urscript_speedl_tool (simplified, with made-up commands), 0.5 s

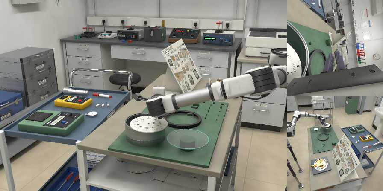R 64 469 1253, 11 20 97, 2 -98 19, 12. Base. Camera 632, -1 35 94, 100 2 0

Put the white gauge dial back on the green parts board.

speedl(in_tool([0.006, -0.029, -0.311, -0.30, 0.79, -0.08]), a=5)
rq_move(228)
set_base([0.000, 0.000, 0.000])
